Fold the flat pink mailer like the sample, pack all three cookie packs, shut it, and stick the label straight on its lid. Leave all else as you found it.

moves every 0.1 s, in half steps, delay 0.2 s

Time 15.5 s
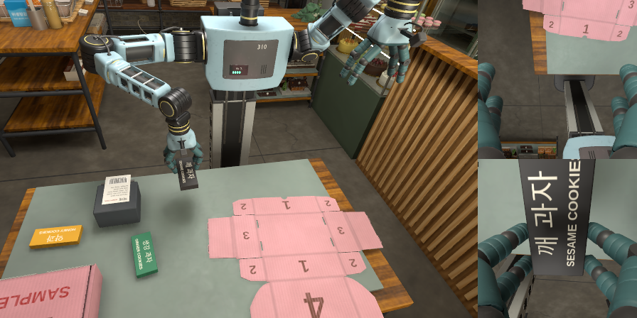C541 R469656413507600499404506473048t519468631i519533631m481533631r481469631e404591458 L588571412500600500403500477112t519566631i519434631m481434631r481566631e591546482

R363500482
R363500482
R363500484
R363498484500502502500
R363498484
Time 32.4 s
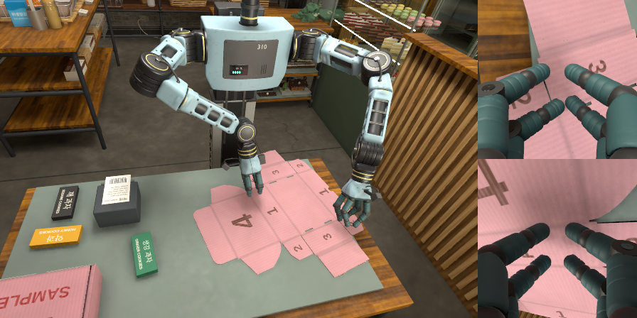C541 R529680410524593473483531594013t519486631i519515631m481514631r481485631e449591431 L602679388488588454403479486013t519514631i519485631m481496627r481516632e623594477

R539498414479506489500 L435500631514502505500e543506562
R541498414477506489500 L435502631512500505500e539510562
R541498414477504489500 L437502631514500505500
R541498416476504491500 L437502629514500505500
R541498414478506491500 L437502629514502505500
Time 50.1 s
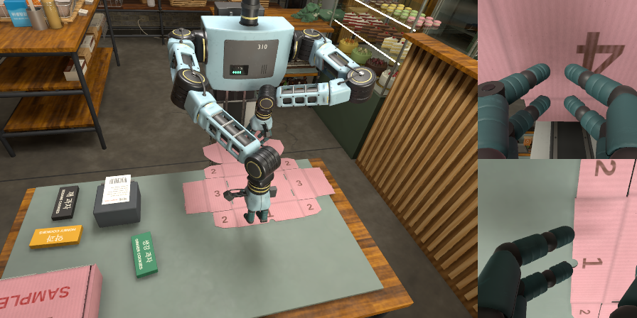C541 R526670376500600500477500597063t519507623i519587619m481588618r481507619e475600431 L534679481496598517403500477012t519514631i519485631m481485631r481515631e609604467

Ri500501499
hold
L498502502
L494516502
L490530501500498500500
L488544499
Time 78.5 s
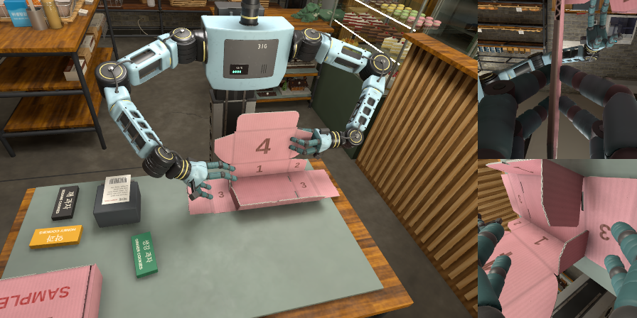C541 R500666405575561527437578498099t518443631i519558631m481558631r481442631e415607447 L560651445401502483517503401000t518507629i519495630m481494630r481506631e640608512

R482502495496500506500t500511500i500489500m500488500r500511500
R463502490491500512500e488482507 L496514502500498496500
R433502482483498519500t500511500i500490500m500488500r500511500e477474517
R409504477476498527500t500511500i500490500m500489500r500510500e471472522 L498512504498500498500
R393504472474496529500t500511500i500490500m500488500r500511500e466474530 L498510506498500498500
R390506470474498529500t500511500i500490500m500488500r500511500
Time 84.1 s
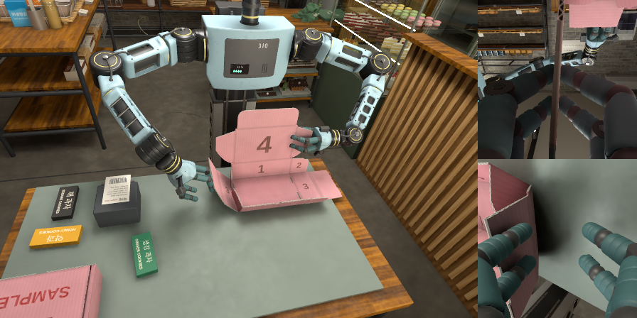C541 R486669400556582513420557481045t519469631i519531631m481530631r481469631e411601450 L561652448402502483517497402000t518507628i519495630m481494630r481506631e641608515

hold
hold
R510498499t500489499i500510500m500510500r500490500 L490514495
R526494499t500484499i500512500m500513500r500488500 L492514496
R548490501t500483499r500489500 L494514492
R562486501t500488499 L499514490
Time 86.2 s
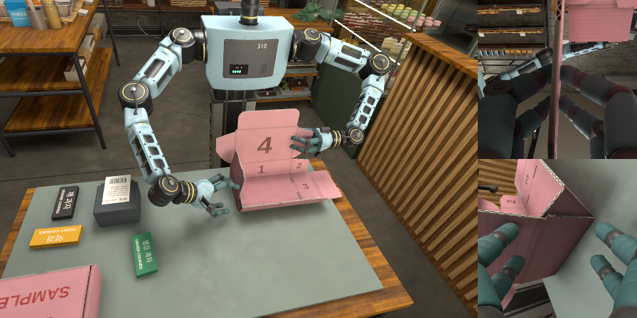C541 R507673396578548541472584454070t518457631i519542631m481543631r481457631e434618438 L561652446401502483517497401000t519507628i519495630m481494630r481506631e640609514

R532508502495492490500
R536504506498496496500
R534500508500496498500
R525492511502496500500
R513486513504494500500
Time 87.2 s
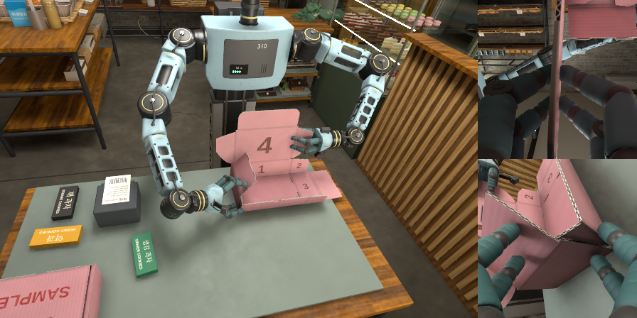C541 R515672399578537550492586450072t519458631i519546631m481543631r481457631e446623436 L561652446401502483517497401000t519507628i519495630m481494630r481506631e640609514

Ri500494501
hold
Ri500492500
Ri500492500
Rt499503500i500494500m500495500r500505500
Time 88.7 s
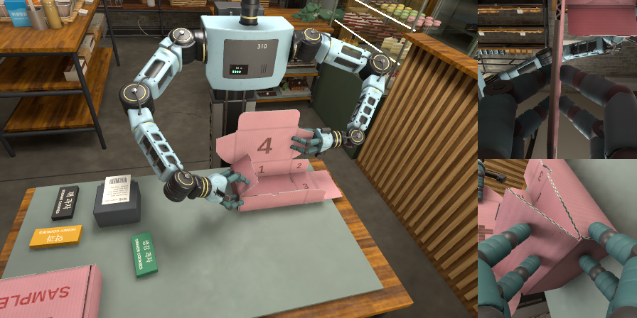C541 R516669402575551542479579443050t518469631i519536631m481530631r481475630e433617438 L562652446401502484516499401000t519507628i519495630m481494630r481506631e640609514

R522500507486514543500t500489500i500506499m500512500r500482501
R520504505488514543500t500493501i500505500m500512501r500483501
R514504505490510532500t500496500m500511500r500485500
R506502502t500498500i500502500m500504500r500490500
Rm500499500
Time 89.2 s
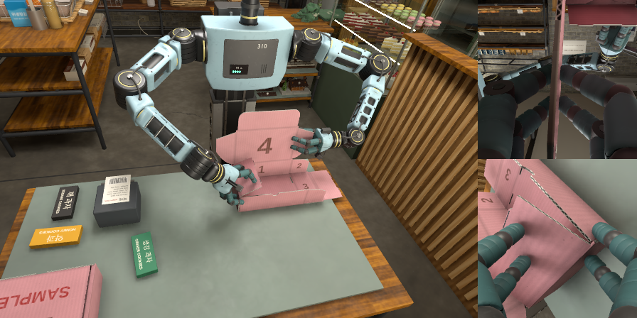C541 R519669403560575529452562438063t518461631i519541631m481539631r481461631e432606436 L562652446401502484516498401000t519507628i519495630m481494630r481506631e640609514

Rt500499500r500501500
Rr500505500
R500500500500500500500t500499500r500506500 L498500500500500500500
hold
Ri500499501r500505501
R498500500
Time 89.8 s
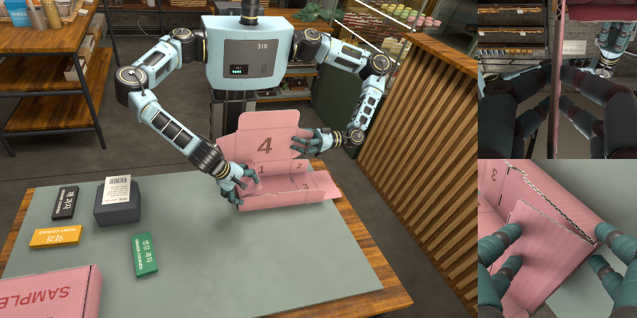C541 R520669403555580525446557438067t518459631i519542631m481541631r481455631e433604435 L562651446401501484516498401000t519507628i519495630m481494631r481506631e640609514

Rr500505501
Ri500498500r500505500 L498504500500500496500
R502502504498502506500r500505500 L498510498500498492500
R506504506495504512500r500505500 L496516496501498488500
R510506507493506526500i500497500r500505500
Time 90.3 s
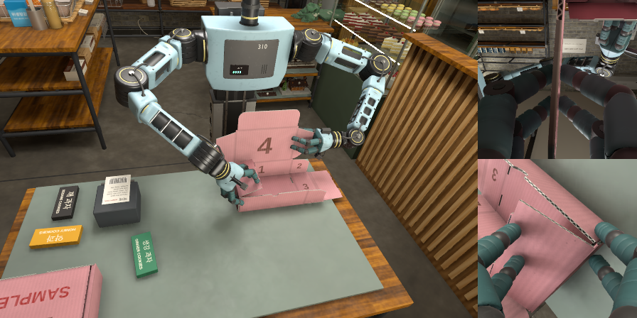C541 R520669403555580525446557438068t518459631i519543632m481541631r481457631e432604435 L562651446401501484516499401000t519507628i519495630m481494631r481506631e640609514

R512508505490508535500
R514512503488508543500i500495500r500503500 L496516496
R514514503485506545500
R512516503485506547500i500495499r500501500
R510516503485504545500
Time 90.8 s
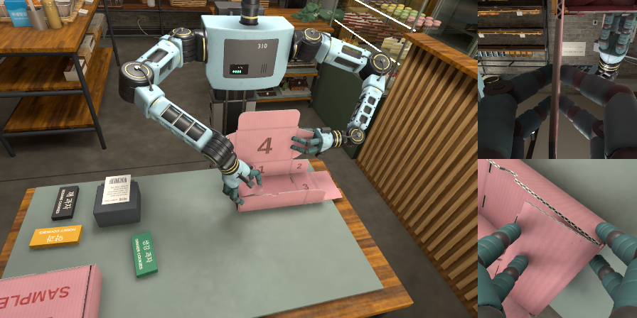C541 R522670404540590519435543437068t518459631i519543631m481541631r481461631e438599433 L562652445401503483517498401000t519507628i519495630m481494630r481506631e640609514

R508516502488504537500i500495500r500499500
R506512502490502528500r500498500
R502508502493502516500
Rr500498500
Rm500498499r500497500
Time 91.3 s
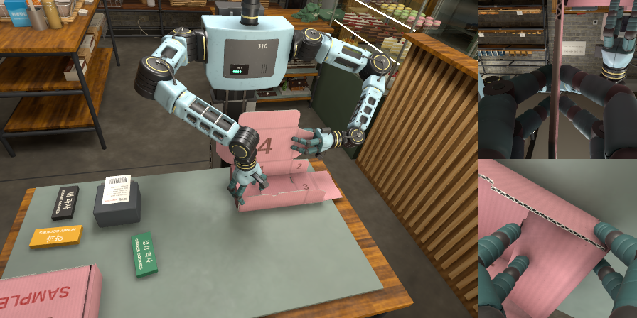C541 R523673404513599509424516437067t518459631i519542631m481542631r481462631e451593430 L562652445401503483517498401000t519507628i519495630m481494630r481506631e640609513

hold
hold
R498506500t500509500i500489500m500499500r500505500
R494508498500500502500t500511500
R490512495t500505500i500494500m500500501
R488518493498500504500t500504500i500495500r500505500
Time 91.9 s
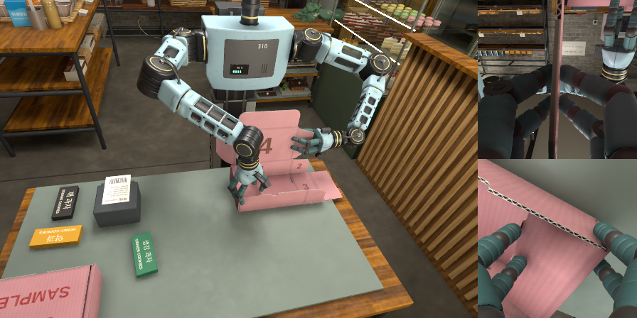C541 R523674404510599507423512437064t518460631i519541631m481542630r481460631e453593430 L562652445401503483517498401000t519507628i519495630m481494630r481506631e640609514

R486522493i500495500r500505500
R482526491i500495500
R473522486500500502500i500495500r500501500
R465516484500504502500t500504500i500494500m500493500r500507500
R467508488500514500500t500506499i500493499m500490499r500511499
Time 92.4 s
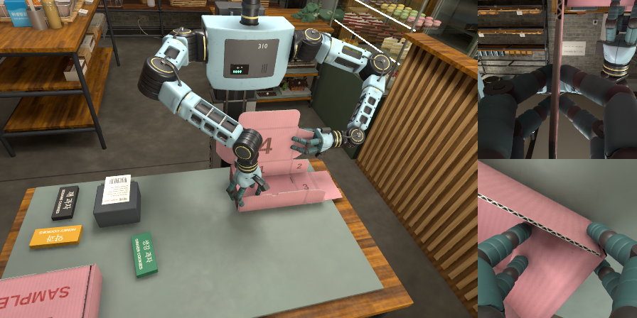C541 R522676403508600506423510436049t518469631i519534631m481542631r481461631e453594430 L562652445401503483517498401000t519507628i519495630m481494630r481506631e640609513

R476504497500526500500t500506499i500494499m500490499r500514499e488488501
R490502503500536500500t500505499i500494499m500493499r500514499e494486502
R498502508500544500500t500495501i500502501m500497500r500509500
R503502510500546500500i500504501r500508500
R505502510500546498500t500493501r500507501
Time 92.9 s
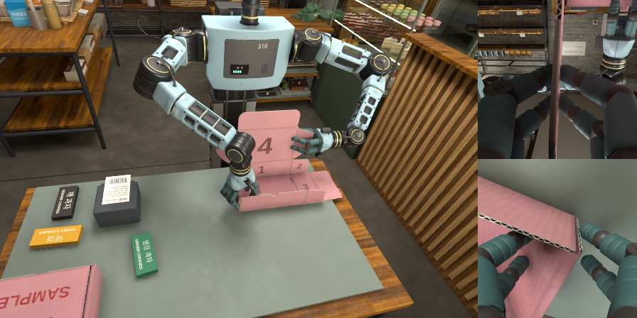C541 R517678401508600505416510446037t518475630i519528630m481532631r481463631e450593430 L562652445401503483517498401000t519507628i519495630m481494630r481506631e640609514

R505506512500540500500t500498500i500502500r500506500
R501512514502530500500r500505500
R491522512502518500500
R484528507r500502500
R480528501r500501500
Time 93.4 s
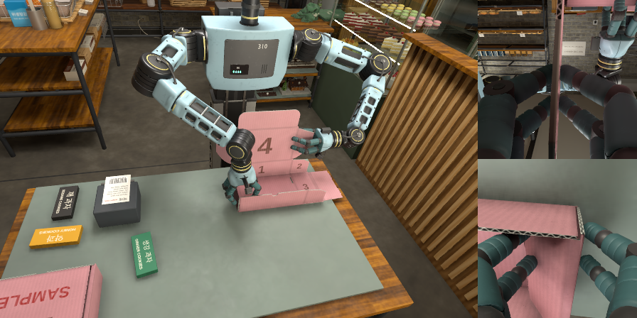C541 R518679404510600502404510475046t518469631i519531631m481531631r481471631e450592431 L562652445401503483517498401000t519507628i519495630m481494630r481506631e640609514

R482524499
hold
R492508498r500500501
hold
hold
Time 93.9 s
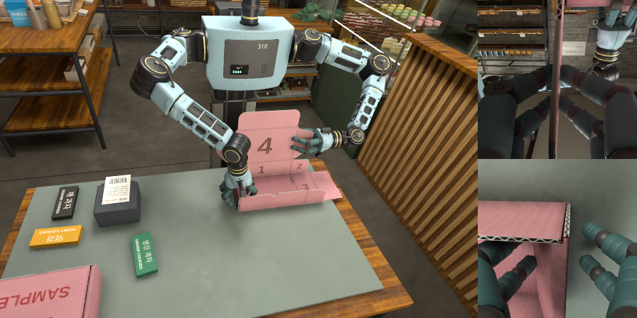C541 R516683405510599503403510478046t518469631i519531631m481531631r481471631e448594431 L562652445401503483517498401000t519507628i519495630m481494630r481506631e640609514

Rr500501500
hold
R496502498500500498500t500505500i500495500m500496500
R496502498500500494500
R494504498501500490500t501500500i500495500m500495500
R492504498503500486500t500499500i500495500m500496500
R492504498505500482500i500495500m500496500
R492504498505500482500i500495500m500496500
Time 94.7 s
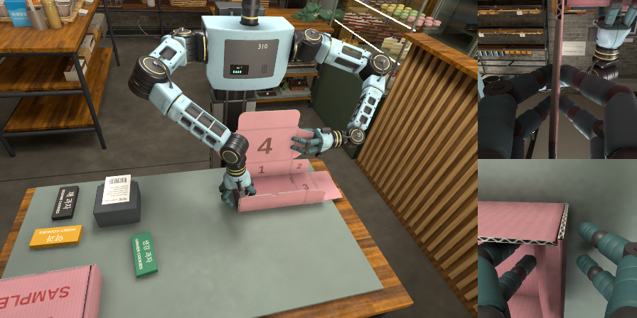C541 R516684405513599503403513478040t519471631i519527631m481528631r481470632e446594431 L562652445401503483517498401000t519507628i519495630m481494630r481506631e640609514

R492502498503500486500i500495500m500496500
Ri500495500m500496500
R496500498500500496500i500495500m500496500
Ri500495500m500496500r500501499
Ri500495500m500496500
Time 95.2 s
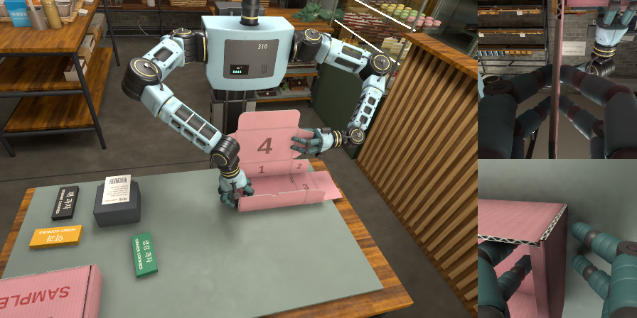C541 R515684405523597505405523478035t518469631i519520631m481522631r481469632e441596432 L562652445401503483517498401000t519507628i519495630m481494630r481506631e640609514

R496502498i500495500m500501500
Ri500495500r500501500
Ri500499500m500499500r500502500
Rt500514497i500483492m500481493r500520495
Rt500526491i500468480m500465482r500538485
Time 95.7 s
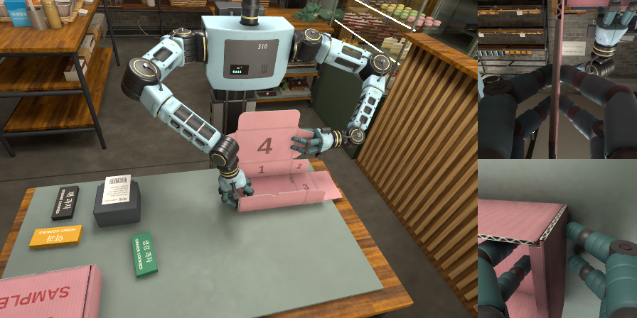C541 R515684405523597505405524478029t518469631i519514631m481519631r481468631e441596432 L562652445401503483517498401000t519507628i519495630m481494630r481506631e640609514

Rt500532486i500460469m500460472r500545476
Rt500527488m500467476r500540478
Rt500520491i500463470m500468476r500534481 L496516498
Rt500513495i500467474m500472479r500526486
hold
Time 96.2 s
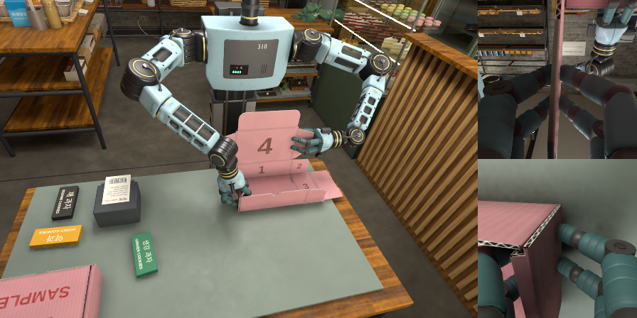C541 R514684404523597505405523479004t518486626i519505627m481505626r481486627e440596432 L562652445401503483517498401000t519507628i519495630m481494630r481506631e640609514

hold
R504498502502498492500t500514494i500468474r500527485
R504500502505498484500t500509496i500475482m500478485r500521490
R502502502505498474500t500506498i500479486m500483489r500516493
R502504502508500464500t500503500i500482490m500486492r500512496
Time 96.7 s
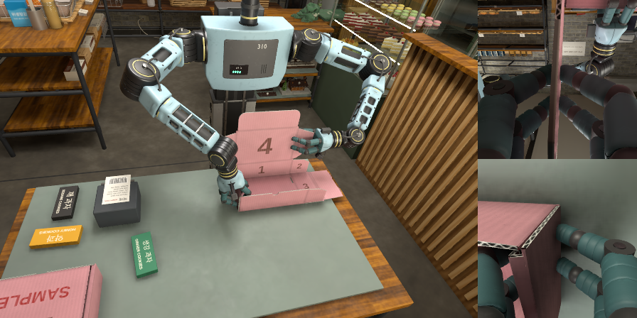C541 R514684404523597505405524479004t518485627i519505627m481505626r481485627e440597432 L562652445401503483517498401000t519507628i519495630m481494630r481506631e640609514

R502504502508500460500t500502500i500484491m500488493r500510496
R502504502508500462500t500501500i500486493m500489494r500508497
R502506502506498472500i500488494m500491496r500507498
R504508502t500501500i500488494m500492496r500507498
R504510502i500488494r500506498
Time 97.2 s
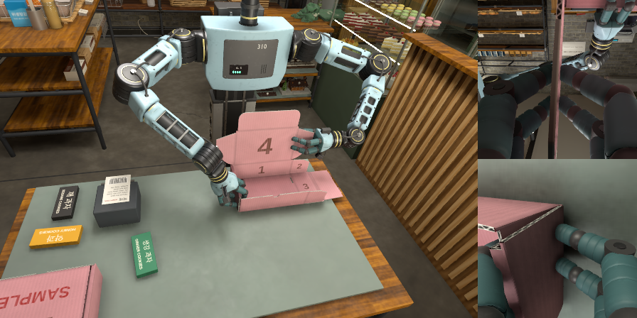C541 R513685404544590510413545481007t518482628i519505627m481505626r481483628e431603436 L562652445401503483517498401000t519507628i519495630m481494630r481506631e640609514

R504512502t500501500i500488494m500492496
R504514502i500489495m500493497r500506498
R504516502
hold
Rt500502500i500490496m500495499
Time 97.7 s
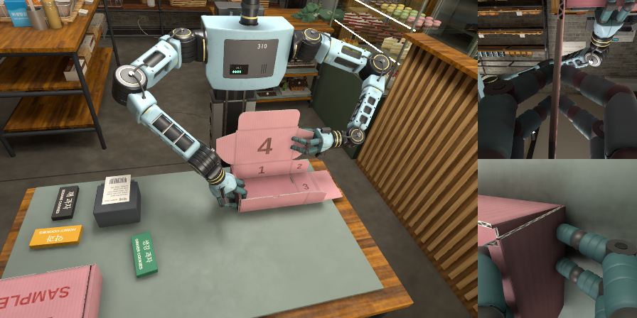C541 R514685404547587510415549481009t518481628i519506627m481506626r481482628e430604436 L562652445401503483517497401000t519507628i519495630m481494630r481506631e640609514

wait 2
R502516504t500501500i500492497m500497500r500505499
Rt501500500i500494498m500499500r500503500
R502518504t500499501i500495499m500500501r500502500
R504520504t500498501i500498500m500503502r500499501
R504522504t500497501i500501501m500505503r500497501
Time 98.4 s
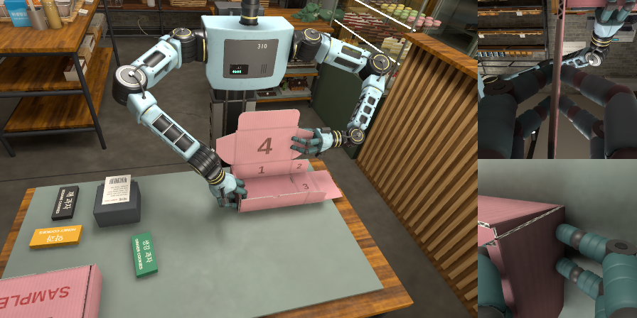C541 R514686404548587510415549481011t519479629i519506627m481506626r481480628e430605436 L562652445401503483517497401000t519507628i519495630m481494630r481506631e640609514

hold
R502522504
Rr500502500
hold
hold
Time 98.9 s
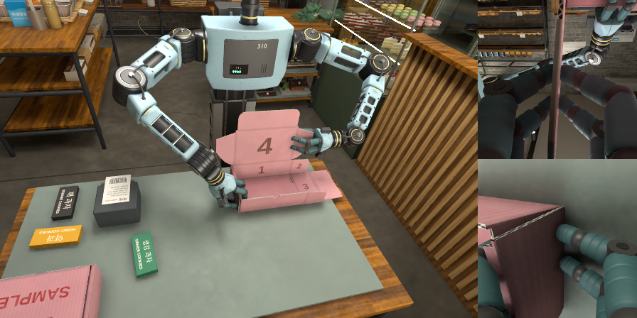C541 R514686404549587510416550481017t519473630i519506627m481510628r481474629e430605437 L562652445401503483517497401000t519507628i519495630m481494630r481506631e640609514

L498502496500500500500
hold
hold
hold
hold
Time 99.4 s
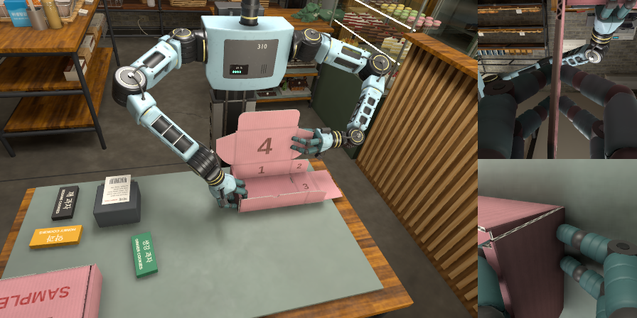C541 R514686404549586510416550481017t519473630i519507627m481510628r481474629e430606437 L562651445401501483517497401000t519507628i519495630m481494630r481506631e640609513

L498500498500500500500
hold
R502518504
Lm500539466r500460464
Li500536469
L498500498500500500500t500478485
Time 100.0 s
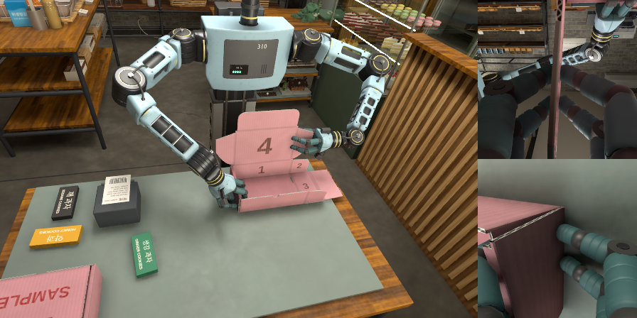C541 R514686404549586510416550481018t519473630i519507627m481510629r481474629e430605437 L561651445401500483517497401000t519507628i519495630m481494630r481506631e640609513

Li500535469m500538466
hold
L500502500
Lr500461465
R502516504502498502500t500501500i500500501r500502500 L500506500500500496500t500489494i500519488m500521487r500478486
R504512504500498506500t500501500i500499500r500501500 L500516498503500490500t500502500i500498500m500497500r500503500
R504506504499498514500t500498500i500502500m500502500r500498500 L502518498503500488500t500504500i500496500m500495500r500505500
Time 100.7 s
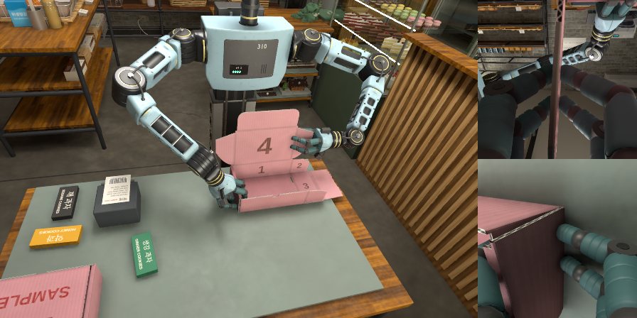C541 R514686404550586510416551481018t519473630i519507627m481510629r481474629e430606437 L561651445401500483517497401000t519507628i519495629m481494630r481506631e640609513

R506498504497498522500t500497500i500504500m500504500r500497500 L500516498503500490500t500505500i500495500m500493500r500506500
R506490504494498528500 L502508500t500510501i500489500m500488500r500513500
R506480504492500532500 L506500504t500508502i500488501r500510500
R504468504492500530500t500501500r500501500 L525496513t500505502i500491501
R500458504492500528500t500504500r500504500 L555494521i500496501r500502500
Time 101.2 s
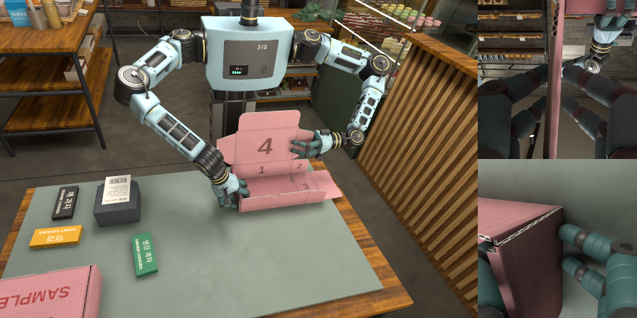C541 R514686404540591509411541479023t519470630i519510627m481513628r481471629e434602435 L562654444402505483517498401009t519514629i519489630m481487630r481514631e640609514

R498450502495500522500 L587494527m500499501
R496444502495500520500t500502500i500504501m500504501r500502500 L606496532498500498500
R494444502497500518500t500500501i500513503m500511502r500500501 L598500532492504494500
R494444502497498516500t500499501i500514503m500512502r500498501 L571508528481508489500m500501500r500499500
R490452501497500512500i500512503 L541516520471512484500
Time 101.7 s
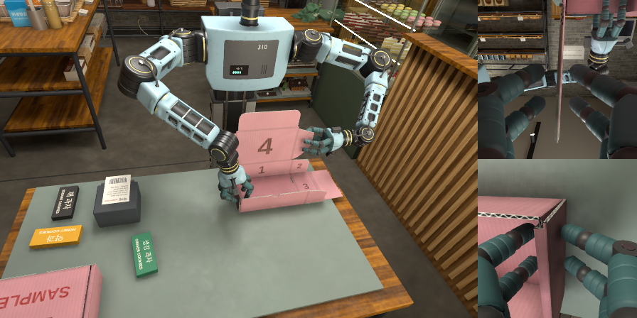C541 R514678404522597505405522478022t519473630i519511627m481515629r481474629e439593433 L574653448402506483517498402022t519519631i519480631m481480631r481520631e642606520

R484462503498500508500i500508502m500506501r500499501 L519524515463514480500
R480472507 L509526513461516476500
R478480507 L505526514459516476500
R480488505 L505526514461516476500
R482496503 L505526514461516476500
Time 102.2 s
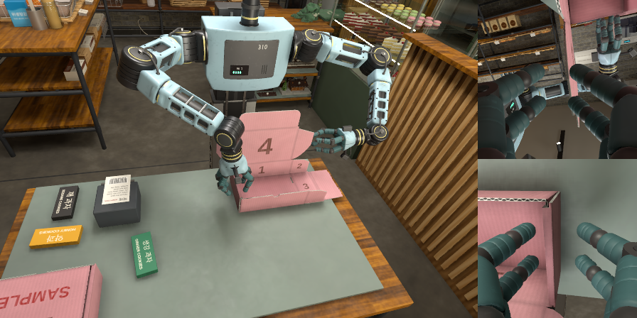C541 R512668404514599503404514478038t519472631i519527631m481527631r481472631e439588433 L585656453402515488508476403022t519519631i519480631m481480631r481519631e642606523

R484504501 L505526512459516474500
R486508499e496498502 L505526512459516474500
R490512499 L505526514459516476500
R494512500 L505526514461516476500
R496512502 L505526514461516476500
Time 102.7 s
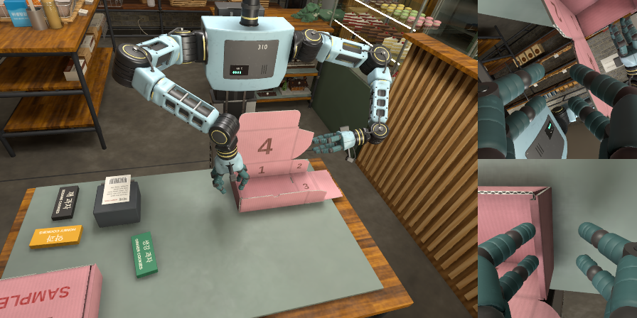C541 R508667405513599503404514477039t519472631i519527631m481528631r481472631e436587435 L586662455405530493490449415022t519519631i519480631m481480631r481519631e642605524

R498512502 L505526514459516476500
R498512502 L505526514459516476500
R498512502 L503526514459516476500
R498516502 L505526514461516476500
R496520502t500499500r500499500 L505526512461516476500
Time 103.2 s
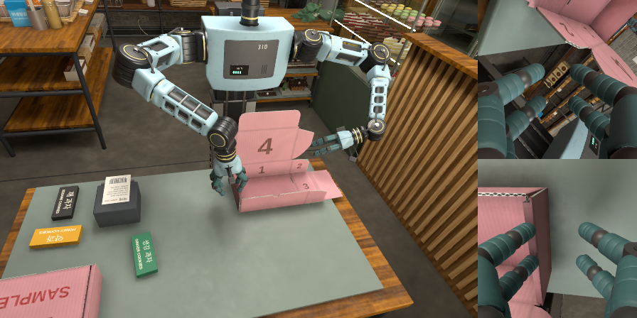C541 R508669405514599503404514478039t519472631i519527631m481528631r481472631e436587434 L588669458410544493471430435022t519519631i519480631m481480631r481519631e642604527

R496522502r500499501 L505526512461516474500
L505528512459516474500
R496520502 L503526512461516476500
L505526510461514478500
Rt499500501 L503522510467512480500
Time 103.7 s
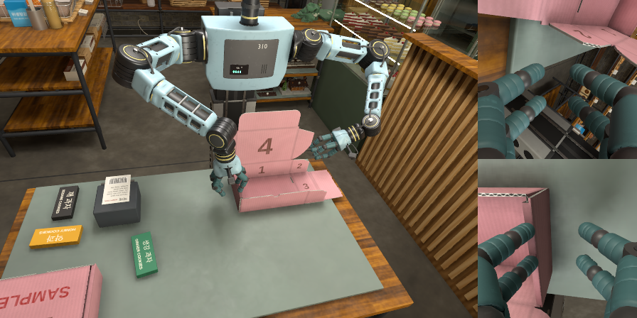C541 R508670405515599503404516478039t519472630i519527631m481528631r481472630e435588434 L589675461418557488451422462022t519519631i519480631m481480631r481519631e642603531

Rr500500502 L504516508475510485500
L500510504485506489500
Rt500500501
hold
Rr500500502
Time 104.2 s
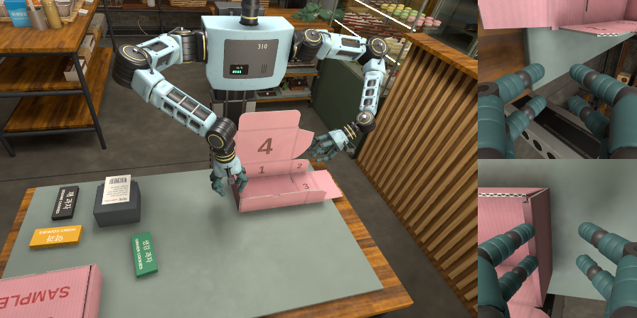C541 R508670405516599503404516478040t518471631i519527631m481528631r481472630e435588434 L591679463425564481438423485022t519519631i519480631m481480631r481519631e642601535

Rt500501501
Rr500500502
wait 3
L498498496
hold
Rt500501500
hold
L498500500
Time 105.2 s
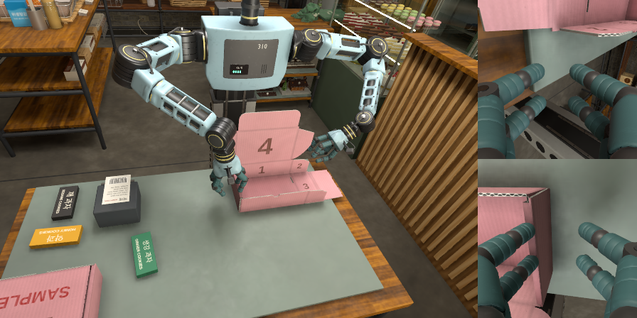C541 R508670405516599503404516478039t518472632i519527631m481528631r481472631e435588434 L591679463426564481438423485022t519519631i519480631m481480631r481519631e642601535

Rr500499502
L494500498
L476500495
L457500486
Rt500501500 L440500467
L437500442e503518438
L453498415
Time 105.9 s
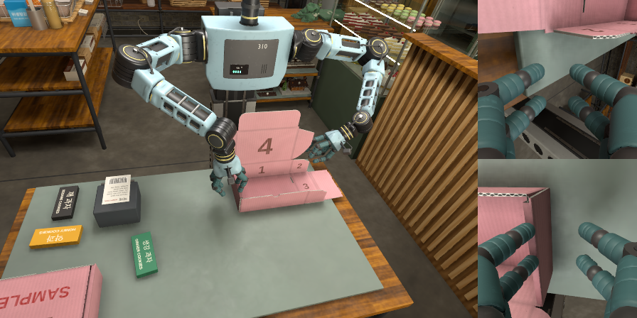C541 R508670405516599503404516478039t518472631i519527631m481528631r481472631e435588434 L586680462426564481437423485022t519519631i519480631m481480631r481519631e642602534

L472498394
L472498392
Rt500501499 L455500401t500501501
L432500422
L415500443
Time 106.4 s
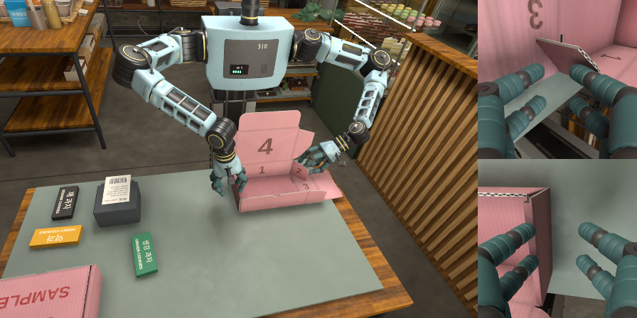C541 R508670405516599503404516478039t518472631i519527631m481528631r481472631e435588434 L578680443425564482438423485022t518518630i519480631m481480631r481519631e641607518

R496520502 L410498463e480506437
L413498477e481500445
Rt501500501r500498502 Lr500505502
L488500499
L545500511r500504501
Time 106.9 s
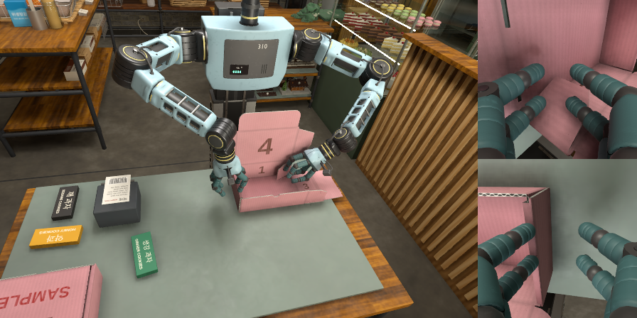C541 R508670405516599504404516478039t518472630i519527631m481528631r481472631e435588434 L561679433426564481437423485023t519519631i519480631m481480631r481517630e637609502

L593500519
Rt500501500 L619502521
Rr500500502 L627502513
Rr500500501 L623502489r500499500
L616502464r500498500
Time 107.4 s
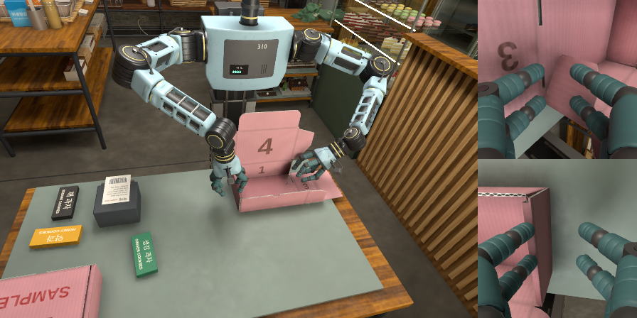C541 R508670405516599503404516478039t519472631i519527631m481528631r481471632e435588434 L575679435426564481437423485023t519519631i519480631m481480631r481521632e639609508

L602502434
Rt499501501 L587500413e474516424
L566500392e459518404
L549498381e442522387
L519498383
